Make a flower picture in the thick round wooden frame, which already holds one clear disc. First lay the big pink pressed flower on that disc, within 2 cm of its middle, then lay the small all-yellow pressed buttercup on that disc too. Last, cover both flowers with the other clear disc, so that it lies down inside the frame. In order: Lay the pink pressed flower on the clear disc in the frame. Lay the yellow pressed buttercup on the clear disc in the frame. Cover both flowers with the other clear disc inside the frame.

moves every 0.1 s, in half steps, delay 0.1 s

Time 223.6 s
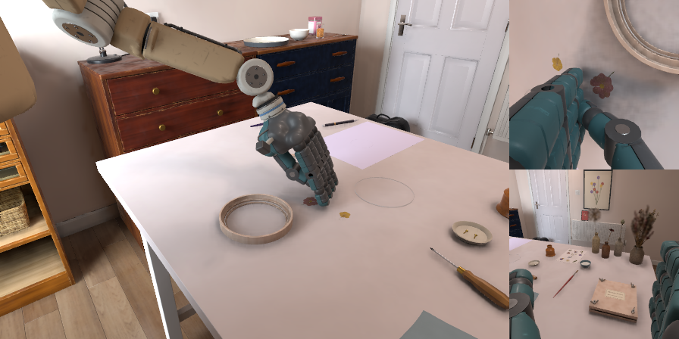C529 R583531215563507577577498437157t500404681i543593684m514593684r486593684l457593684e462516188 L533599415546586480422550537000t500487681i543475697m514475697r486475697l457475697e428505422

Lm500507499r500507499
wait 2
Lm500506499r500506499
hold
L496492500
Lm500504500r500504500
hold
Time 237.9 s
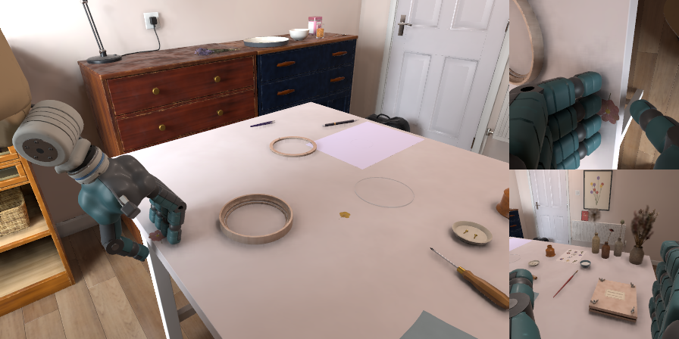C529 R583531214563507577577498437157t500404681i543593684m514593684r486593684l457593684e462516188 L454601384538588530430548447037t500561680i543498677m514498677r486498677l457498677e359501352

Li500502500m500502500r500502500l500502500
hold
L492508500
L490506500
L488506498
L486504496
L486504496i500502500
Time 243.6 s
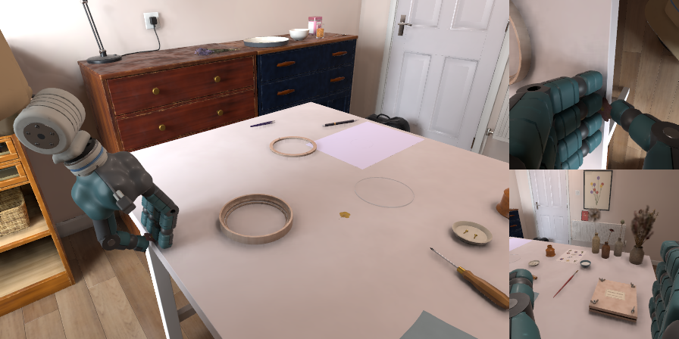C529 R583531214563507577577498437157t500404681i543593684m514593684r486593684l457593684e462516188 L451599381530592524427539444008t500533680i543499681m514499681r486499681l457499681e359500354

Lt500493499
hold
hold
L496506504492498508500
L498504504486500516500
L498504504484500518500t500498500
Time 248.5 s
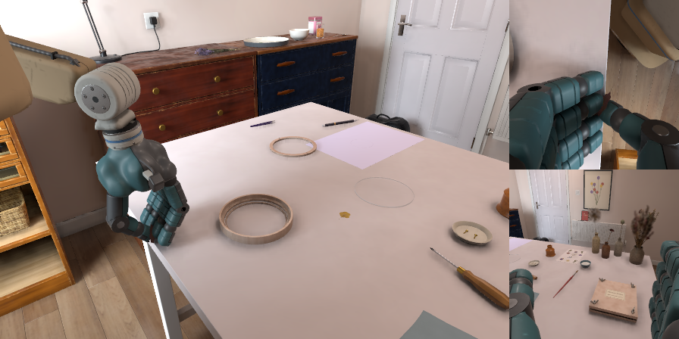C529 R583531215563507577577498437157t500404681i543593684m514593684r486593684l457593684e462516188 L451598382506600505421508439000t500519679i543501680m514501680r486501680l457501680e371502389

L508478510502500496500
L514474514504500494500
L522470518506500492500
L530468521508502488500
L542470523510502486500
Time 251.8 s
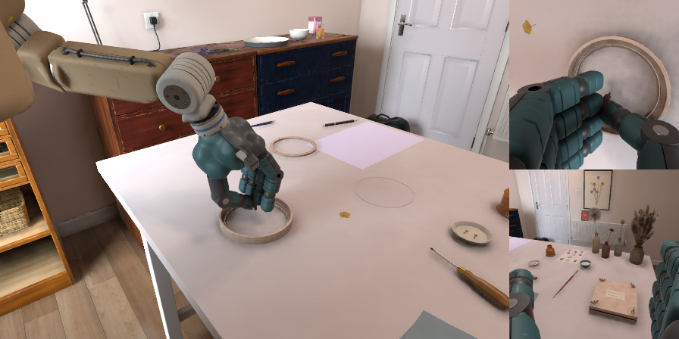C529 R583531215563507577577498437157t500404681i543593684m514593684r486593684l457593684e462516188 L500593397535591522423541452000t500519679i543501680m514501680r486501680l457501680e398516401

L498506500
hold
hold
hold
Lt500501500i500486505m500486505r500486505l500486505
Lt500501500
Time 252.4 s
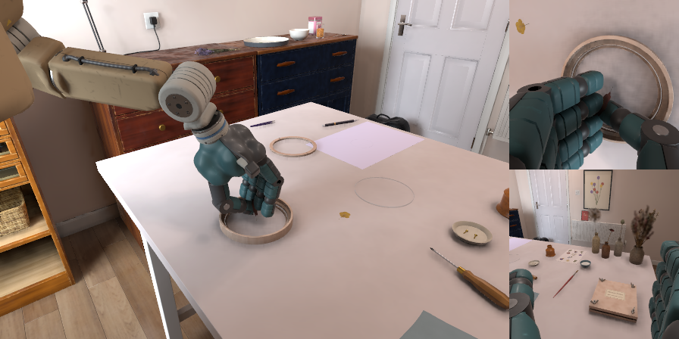C529 R583531215563507577577498437157t500404681i543593684m514593684r486593684l457593684e462516188 L500595397535591522423541452000t500519679i543501680m514501680r486501680l457501680e398517399

Lt500501500i500486504m500486504r500486504l500486504
Lt500499500i500491500m500491500r500491500l500491500
Lt500499500i500493499m500493499r500493499l500493499
Li500493499m500493499r500493499l500493499
Li500492499m500492499r500492499l500492499
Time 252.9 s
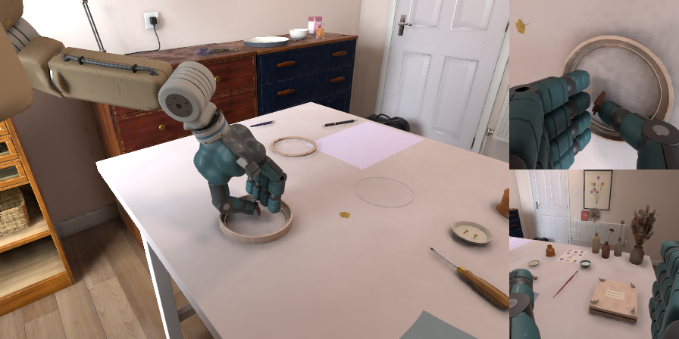C529 R583531215563507577577498437157t500404681i543593684m514593684r486593684l457593684e462516188 L500595397535591522423541452010t500519679i543483684m514483684r486483684l457483684e398517399

Li500492499m500492499r500492499l500492499
Li500491500m500491500r500491500l500491500
Li500489500m500489500r500489500l500489500
Li500489500m500489500r500489500l500489500
Li500492500m500492500r500492500l500492500
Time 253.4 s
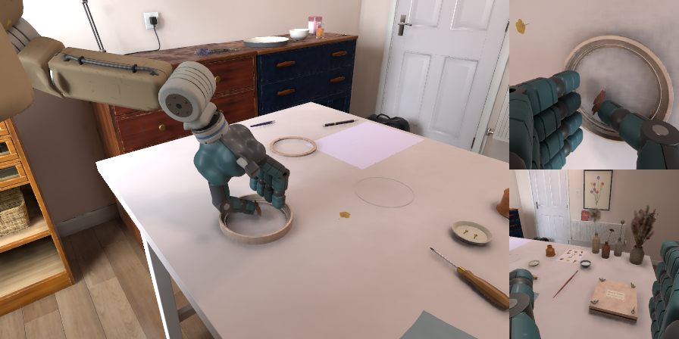C529 R583531215563507577577498437157t500404681i543593684m514593684r486593684l457593684e462516188 L500595397535591522423541452022t500518679i543470684m514470684r486470684l457470684e398517399

hold
L492496500
L486496502
L482492502
L480484502
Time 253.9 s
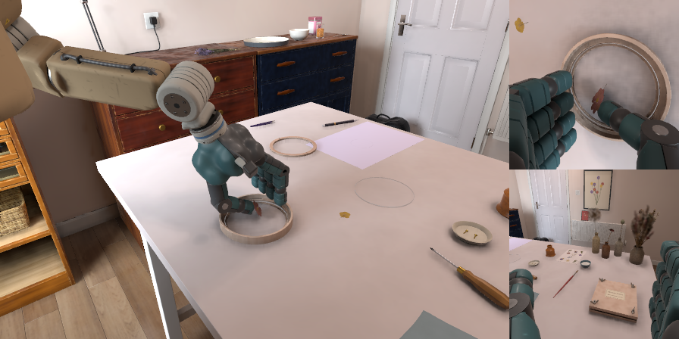C529 R583531215563507577577498437157t500404681i543593684m514593684r486593684l457593684e462516188 L499595398535591522423541452030t500518679i543463684m514463684r486463684l457463684e397516399

L484472502
L488462502
L490452502
L492448502
L492454500
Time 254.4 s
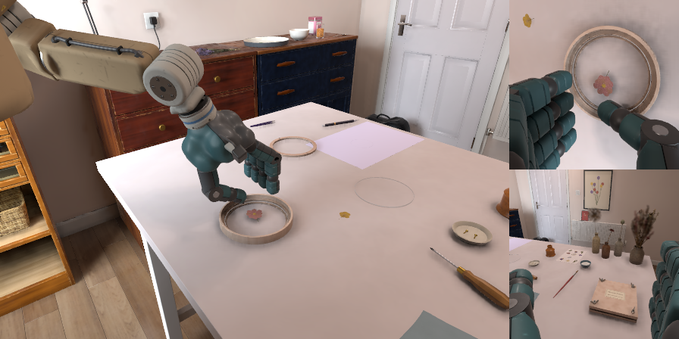C529 R583531215563507577577498437157t500404681i543593684m514593684r486593684l457593684e462516188 L495587398535591522423541452030t500518679i543463684m514463684r486463684l457463684e394509406

L494464500
L496478500
hold
hold
hold
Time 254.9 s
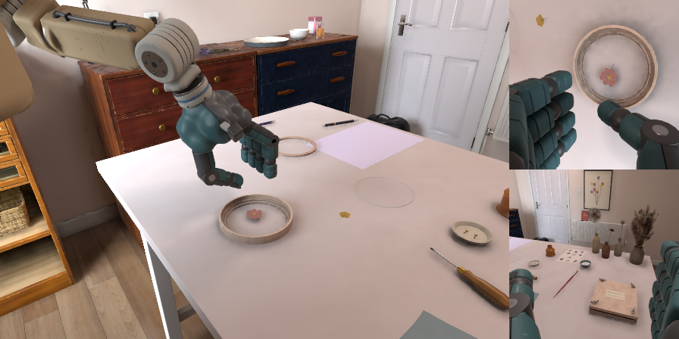C529 R583531215563507577577498437157t500404681i543593684m514593684r486593684l457593684e462516188 L494580398535591522423541452030t500518679i543463684m514463684r486463684l457463684e396502413

Lt500497501i500501501m500501501r500501501l500501501
Lt500480501i500508504m500508504r500508504l500508504
Lt500456496i500514510m500514510r500514510l500514510
Lt500440484i500518510m500518510r500518510l500518510
Lt500450482i500516506m500516506r500516506l500516506
Li500510502m500510502r500510502l500510502
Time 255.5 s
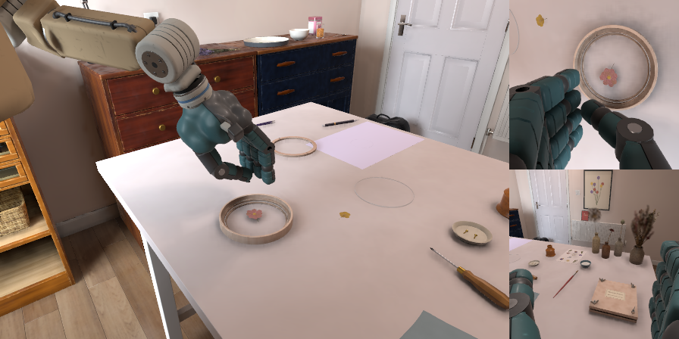C529 R583531215563507577577498437157t500404681i543593684m514593684r486593684l457593684e462516188 L494580399535591522423541452000t500488681i543474693m514474693r486474693l457474693e396502413

Lt500468479i500509500m500510500r500510500l500509500
Lt500470479i500507500m500508500r500508500l500507500
Lt500471479i500510499m500507500r500507500l500510499
L506500500500504500500t500472479i500514498m500507500r500507500l500514498
L522504502500508498500i500517498m500506500r500506500l500516498
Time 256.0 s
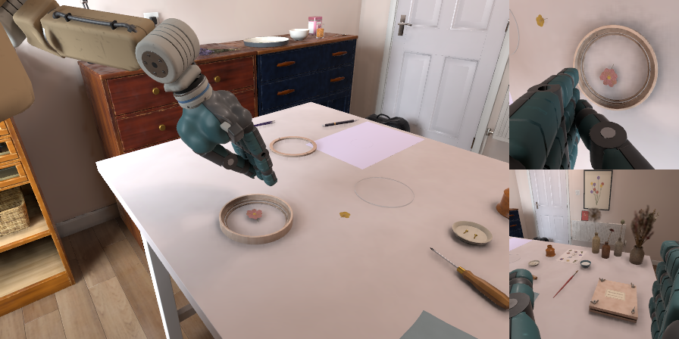C529 R583531215563507577577498437157t500404681i543593684m514593684r486593684l457593684e462516188 L494580398535591522423541452000t500482682i543469698m514469698r486469698l457469698e396502413

L544510503502514498500t500472478i500516498m500504500r500504500l500516498
L566514505502520496500m500504500r500504500
L580518507502524494500t500472477m500510499r500510499
L584520508504524494500t500470475i500515498m500513498r500513498l500515498
L586518506504526494500t500472477m500511499r500511499
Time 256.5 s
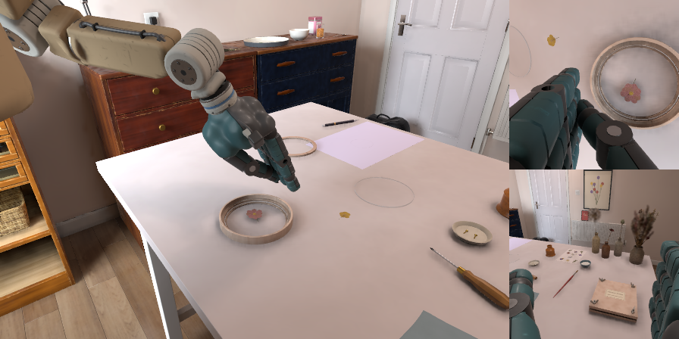C529 R583531215563507577577498437157t500404681i543593684m514593684r486593684l457593684e462516188 L509584400540590517417544464000t500483682i543471698m514471698r486471698l457471698e405508414

L588518504502526494500t500471476m500509499r500509499
L586518506502526494500t500471476i500513498m500507499r500507499l500513498
L580516507504524494500t500471476m500510499r500510499
L570518505504520494500t500475479m500509499r500509499
L560522503502516496500t500472476
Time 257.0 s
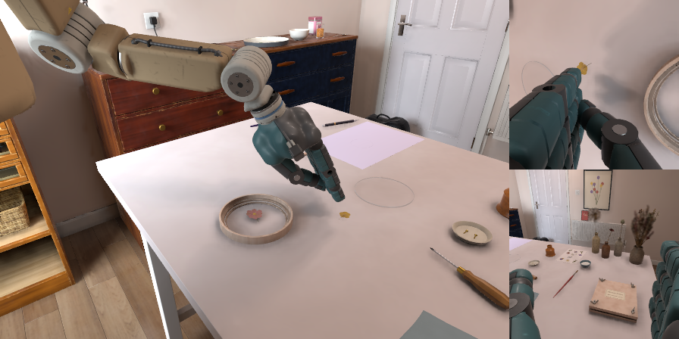C529 R583531215563507577577498437157t500404681i543593684m514593684r486593684l457593684e462516188 L533590402547588509413548486000t500485681i543473697m514473697r486473697l457473697e422515412

L542528501502512496500t500475478m500509499r500509499
L520532500m500509499r500509499
L506530500t500474479
L500522500
L500514498t500473479
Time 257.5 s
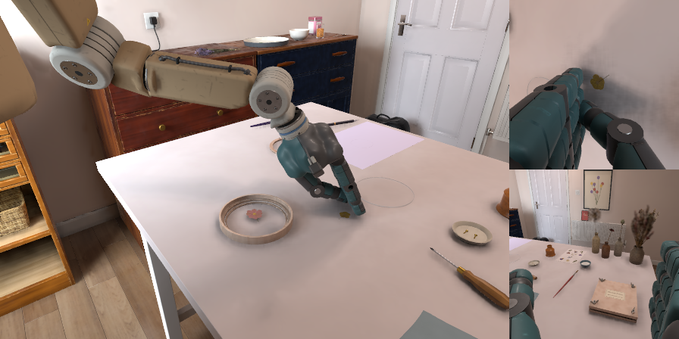C529 R583531215563507577577498437157t500404681i543593684m514593684r486593684l457593684e462517188 L543599402550587506414550494000t500487680i543475697m514475697r486475697l457475697e430521407

Li500506499
Li500508499
Li500510499
Li500511498
L492502498i500513498l500509499
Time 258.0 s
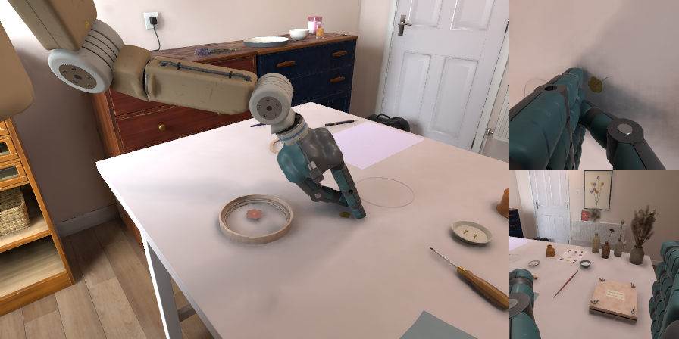C529 R583531215563507577577498437157t500404681i543593684m514593684r486593684l457593684e462516188 L544601402551586506414551494000t500487680i543475697m514475697r486475697l457475697e430522405

L480502498500502502500i500514497
L468502501500508502500i500516497
L456504507500516502500i500518497l500511498
L452504515500524502500i500519496
L454506523502530504500i500521496l500513498
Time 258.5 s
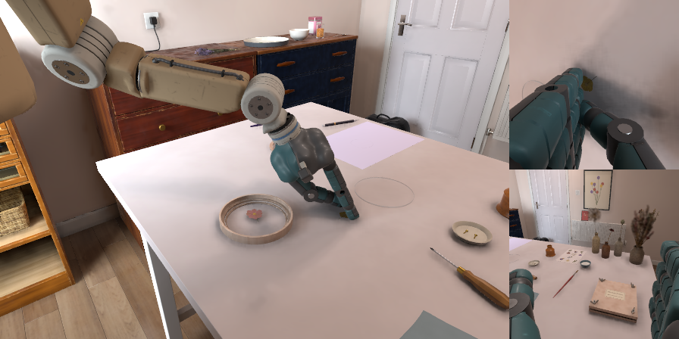C529 R583531215563507577577498437157t500404681i543593684m514593684r486593684l457593684e462517188 L539601402551586502414551499000t500487680i543475697m514475697r486475697l457475697e426520408

L461506531502532504500i500522495l500514497
L465506537502534504500i500523495l500515497
L463506543502536504500i500524494l500517497
L459506547502538504500i500526494l500518496
L451506557502532504500i500527493l500519496
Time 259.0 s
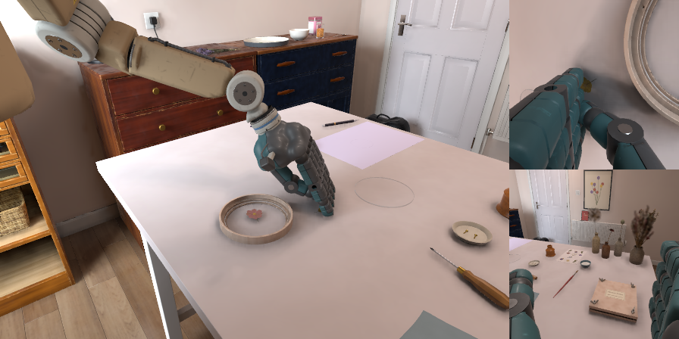C529 R583531215563507577577498437157t500404681i543593684m514593684r486593684l457593684e462516188 L531601409550586487418552525000t500487680i543475697m514475697r486475697l457475697e422509417

L441506569502524504500i500528492l500521495
L431506573502510504500i500530492l500522495
L421506567504492504500i500531491m500508499r500508499l500523494
L419506551504478504500i500532491m500509499r500509499l500524494
L421508533502470504500i500532490l500526493
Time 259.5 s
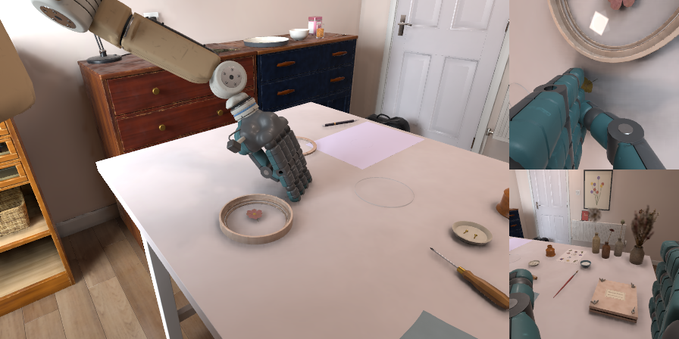C529 R583531215563507577577498437157t500404681i543593684m514593684r486593684l457593684e462516188 L517600425548586480423552536000t500488680i543476697m514476697r486476697l457476697e418497425

L424508521502464504500t500472479i500533490l500527493
L428508515502464504500i500534490l500528492
L428508509502464504500i500534489l500529491
L428508505502462506500i500535489l500531491
L428508499500462506500i500536489m500509499r500509499l500532490
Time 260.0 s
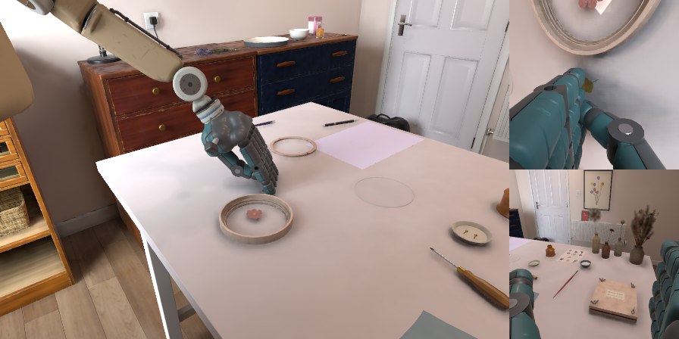C529 R583531215563507577577498437157t500404681i543593684m514593684r486593684l457593684e462516188 L501600430552585495415552511000t500488680i543477697m514477697r486477697l457477697e404490425

L430510495500462506500i500536488l500531491
L430510491502462506500i500537488m500508499l500532490
L430510489502462506500i500538488l500533490
L428508487500462506500i500538487m500509499l500534489
L428508483500460506500i500539487m500508499r500508499l500535489
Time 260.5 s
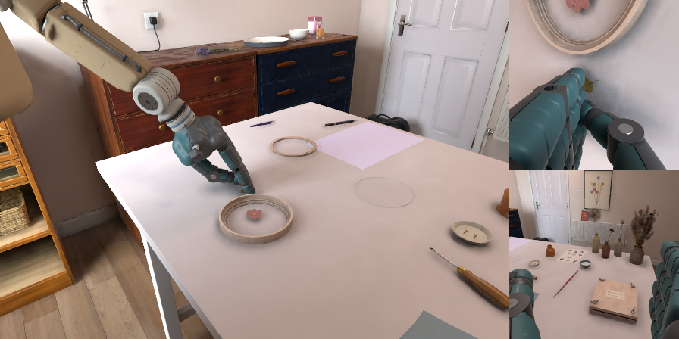C529 R583531215563507577577498437157t500404681i543593684m514593684r486593684l457593684e462516188 L486600427551585512417552482000t500488681i543477697m514477697r486477697l457478697e391488419

L426510475500460506500i500540487m500509499r500509499
L421510463500460506500l500536488
L417508453498460506500i500541486l500537488
L415508448498462506500i500542486
L417508441496464506500l500538487
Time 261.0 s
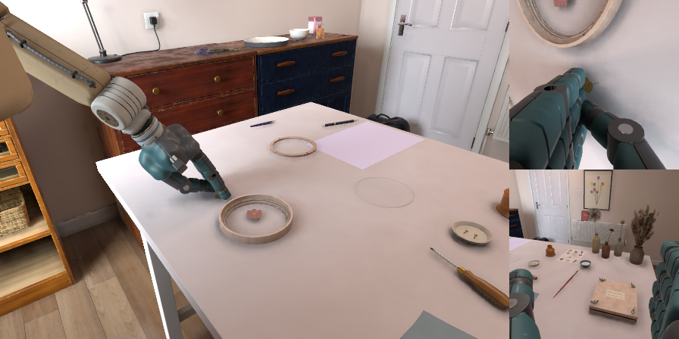C529 R583531215563507577577498437157t500404681i543593684m514593684r486593684l457593684e462516188 L469600418544585529428552454000t500488681i543478697m514478697r486478697l457478697e375493403

L419508437496466506500i500542485m500507499r500507499
L425508439496470508500i500543485l500538487
L435508443494476508500m500508499r500508499l500539487
L445508451494480506500i500544485
L451510461494482506500i500544484l500540486
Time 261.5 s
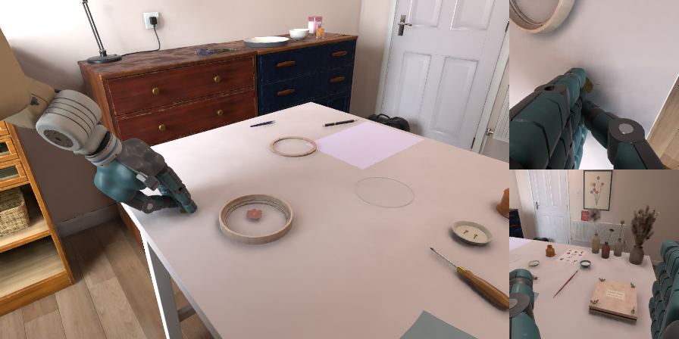C529 R583531214563507577577498437157t500404681i543593684m514593684r486593684l457593684e462516188 L451600402533586539442551436000t500489681i543479697m514479697r486479697l457479697e360498372

L459510471494486506500m500506499r500506499l500541485
L466510479494490506500i500544484
L474510486l500540486
Li500545484
L486510500496496504500m500507499r500507499l500541486
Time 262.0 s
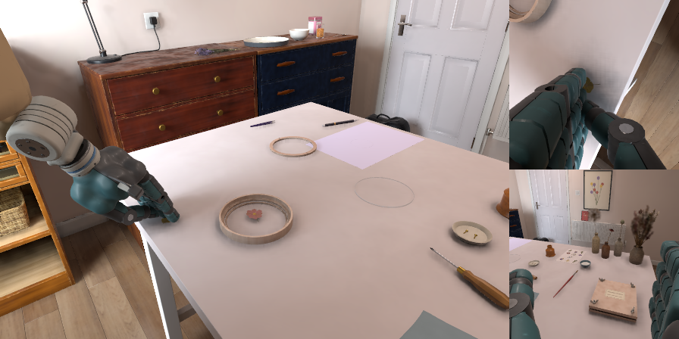C529 R583531214563507577577498437157t500404681i543593684m514593684r486593684l457593684e462516188 L444599394528587541448550430000t500489681i543479697m514479697r486479697l457479697e357497356

Li500545483
Li500546483l500541485
L486510498494498506500t500471478
L484508492492498508500l500542485
L480506486488496508500
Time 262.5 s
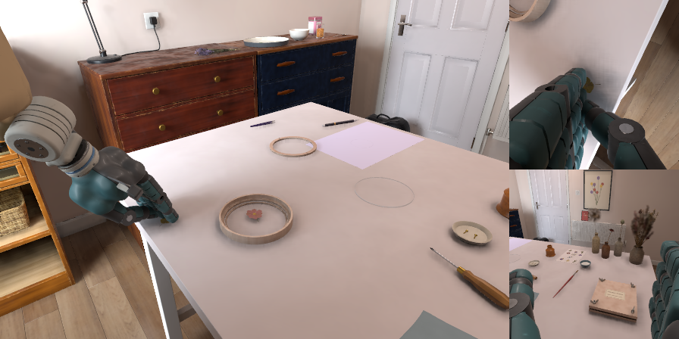C529 R583531215563507577577498437157t500404681i543593684m514593684r486593684l457593684e462516188 L444599394528587541448549430000t500489681i543479697m514479697r486479697l457479697e357497355

L478506480486496510500i500547483
L480506478486496512500i500547482l500542485
L480506478486496512500
L482506478486496510500l500542485
L482504480486496510500
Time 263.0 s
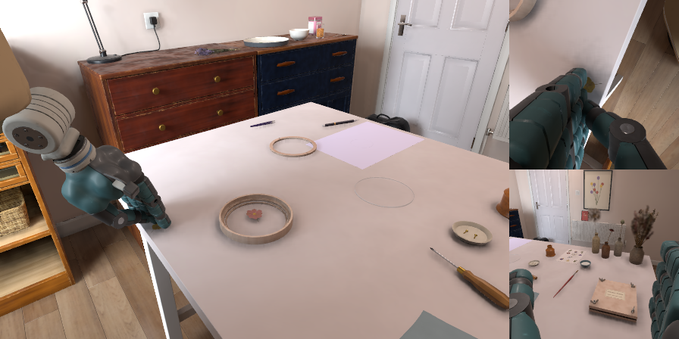C529 R583531214563507577577498437157t500404681i543593684m514593684r486593684l457593684e462516188 L441599389522591534448541425000t500490681i543480697m514480697r486480697l457480697e356497354

L484506484488496508500l500542484
L486506490490498508500
L488506494i500547482l500522494
Ll500510498
Ll500506499
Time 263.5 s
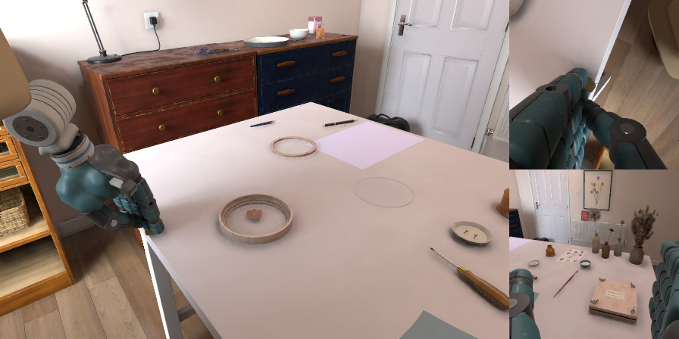C529 R583531215563507577577498437157t500404681i543593684m514593684r486593684l457593684e462516188 L439598386518594529448534422000t500490681i543480697m514480697r486480697l457480697e356496355

Li500547482l500506499
L492508500496500504500
Lt500470479i500547483
hold
L494506502
L496506504
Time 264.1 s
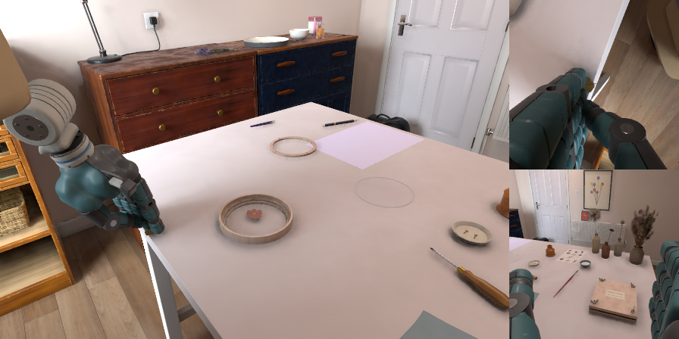C529 R583531215563507577577498437157t500404681i543593684m514593684r486593684l457593684e462516188 L439598385518594528447533422000t500489681i543479697m514479697r486479697l457479697e356496356

L498504508
L498502508
L500498510l500506499
L500492510i500546483
L508488508498504502500
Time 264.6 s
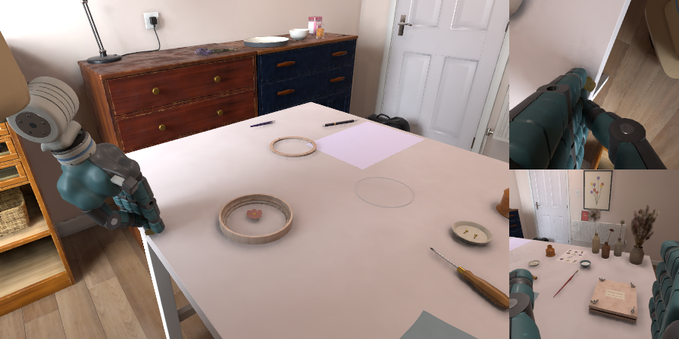C529 R583531214563507577577498437157t500404681i543593684m514593684r486593684l457593684e462516188 L439598386517595527447532421000t500490681i543479697m514479697r486479697l457480697e356496359

L516486504498510502500t500471478i500527492
L530484501496520502500i500512497
L544482501494530502500i500508498
L546482501494530502500i500508499
L538486499496524502500
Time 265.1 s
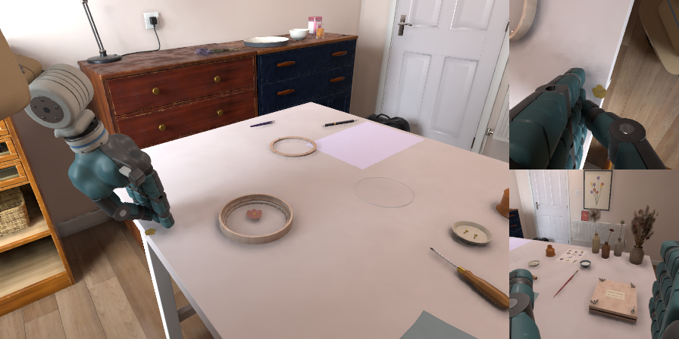C529 R583531214563507577577498437157t500404681i543593684m514593684r486593684l457593684e462516188 L446594387518596522436529429000t500489680i543478697m514477697r486477697l457478697e359496372

L522492500498516502500t500472479i500508499l500508499
Li500507499l500507499
Li500506499l500506499
hold
hold
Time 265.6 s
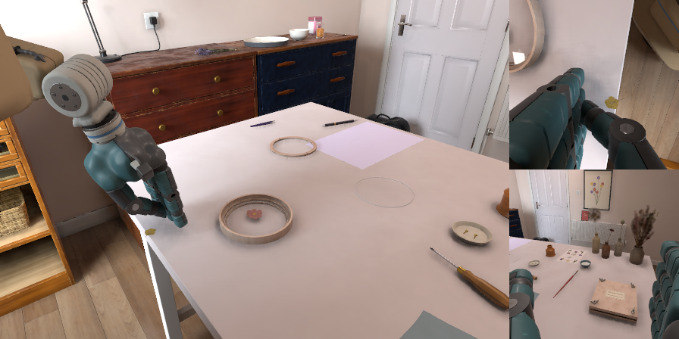C529 R583531215563507577577498437157t500404681i543593684m514593684r486593684l457593684e462516188 L452592387519597518427526437000t500488680i543477697m514477697r486477697l457477697e363497380

Lt500478483i500501500m500505499r500505499l500501500
L500498502t500489489i500512492m500513494r500513494l500512492
Lt500504495i500516475m500515478r500515478l500516475
Lt500511496i500518455m500510459r500510459l500518455
Lt500513497i500511453m500505457r500505457l500511453
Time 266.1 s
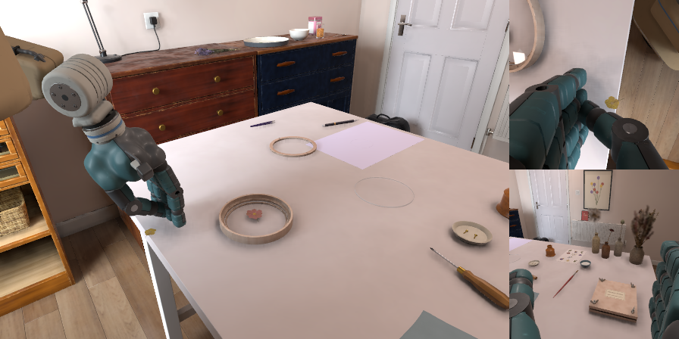C529 R583531215563507577577498437157t500404681i543593684m514593684r486593684l457593684e462516188 L452592387519597518427526437000t500490678i543481692m514481692r486481692l457481692e363497380

Lt500515501i500512464m500505471r500505471l500512464
Lt500522511i500515475m500510478r500510478l500514475
Lm500510485r500510485
Lm500507488r500507488
Lt500516510i500506503m500501505r500501505l500506503
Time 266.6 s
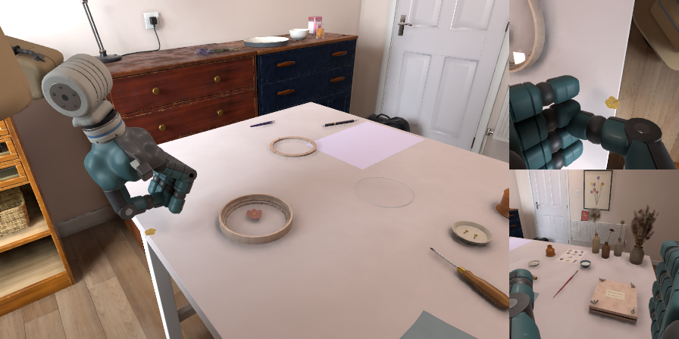C529 R583531215563507577577498437157t500404681i543593684m514593684r486593684l457593684e462516188 L452592387519596518427526437000t500482655i543474661m514474661r486474661l457474661e363497380

Lt500527515i500506503m500502505r500502505l500506503
Lt500527515i500506503m500503505r500503505l500506503
Lt500527515i500506503m500504504r500504504l500506503
Lt500528512i500506503m500504504r500504504l500506503
Lt500529510i500506502m500505503r500505503l500506502
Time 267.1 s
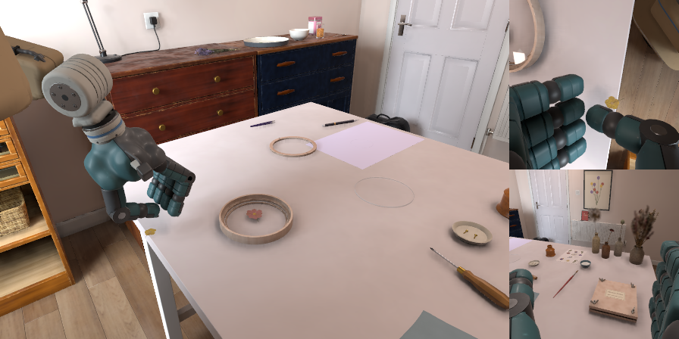C529 R583531215563507577577498437157t500404681i543593684m514593684r486593684l457593684e462516188 L452592387519596518427526437002t500507669i543479667m514479667r486479667l457479667e363497380

Lt500530509i500507502m500505503r500505503l500507502
Lt500530506i500507502m500506503r500506503l500507502
Lt500531504i500507502m500506502r500506502l500507502
Lt500528502i500507502m500506502r500506502l500507502
Li500507502m500506502r500506502l500507502
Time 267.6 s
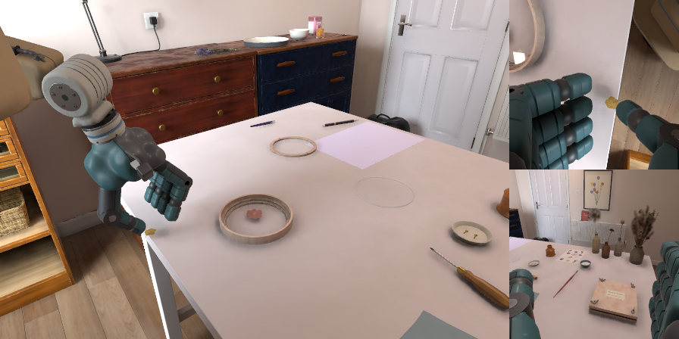C529 R583531215563507577577498437157t500404681i543593684m514593684r486593684l457593684e462516188 L452592387519596518427526437033t500547680i543488671m514488671r486488671l457488671e363497380

Lt500511500i500507501m500507501r500507501l500507501
Li500507501m500507501r500507501l500507501
L496502500502500496500i500507501m500507501r500507501l500507501
L496506498506500490500i500507501m500507501r500507501l500507501
L492512496512500486500i500504502m500504502r500504502l500504502
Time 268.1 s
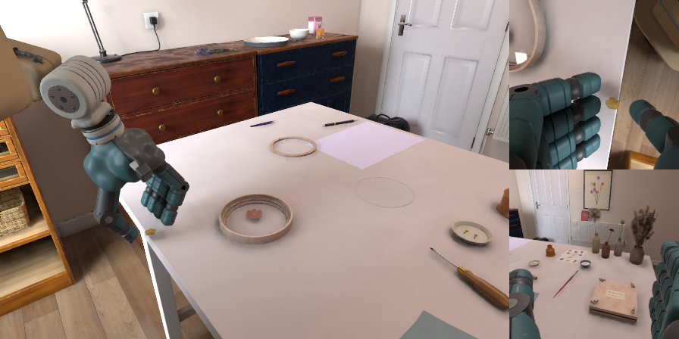C529 R583531215563507577577498437157t500404681i543593684m514593684r486593684l457593684e462516188 L452593387521596519427528437036t500561680i543498673m514498673r486498673l457498673e362497379

L492516496516500482500i500501502m500501502r500501502l500501502
L492516496516500480500
L492516496516500482500
L492514498514500484500
L494510500510500488500
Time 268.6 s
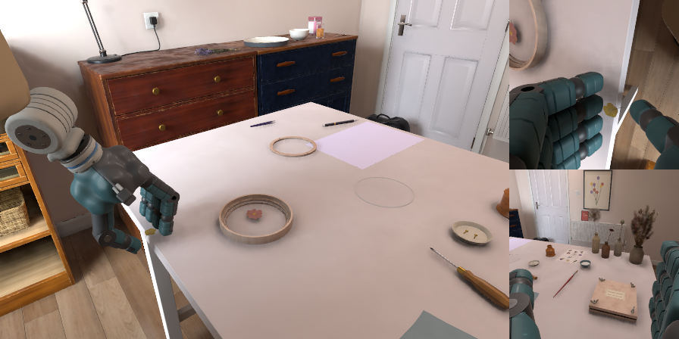C529 R582531214563507577577498437157t500404681i543593684m514593684r486593684l457593684e462516188 L450598386536588531433548443035t500561680i543500675m514500675r486500675l457500675e357498354

L496506500506500492500
hold
hold
hold
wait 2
L498500504
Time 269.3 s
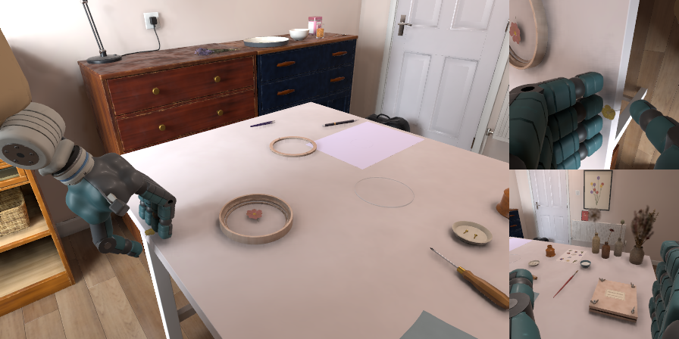C529 R583531215563507577577498437157t500404681i543593684m514593684r486593684l457593684e462516188 L450599385540585535436553445035t500561680i543500675m514500675r486500675l457500675e357497346

hold
hold
hold
L502502504
L504506506
L504506506
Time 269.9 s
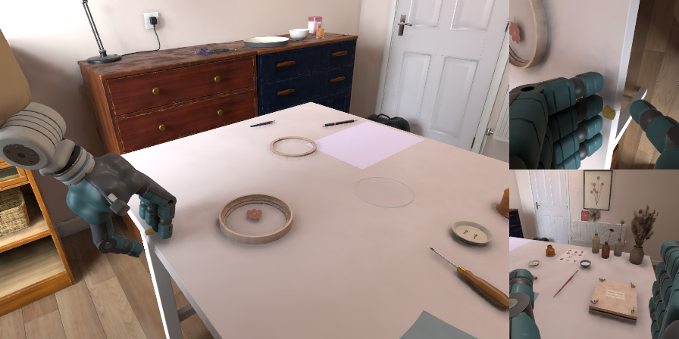C529 R583531214563507577577498437157t500404681i543593684m514593684r486593684l457593684e462516188 L450599386540585534436553445035t500561680i543500675m514500675r486500675l457500675e357498347

L502506504
L498504502
L496504500
L494502498
L492502496500498500500i500501501m500501501r500501501l500501501
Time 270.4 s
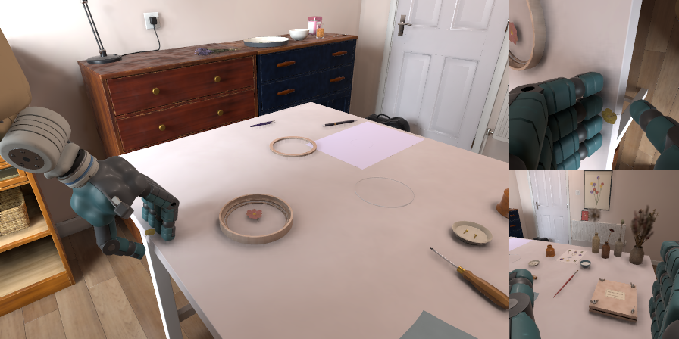C529 R583531215563507577577498437157t500404681i543593684m514593684r486593684l457593684e462516188 L451601386540585535436553445035t500561680i543500675m514500675r486500675l457500675e358499348

L490500496l500502500
L492502496i500502500m500502500r500502500
L494502500i500503499m500503499r500503499
Li500503498m500503498r500503498l500503498
L496502502i500501499m500501499r500501499l500501499
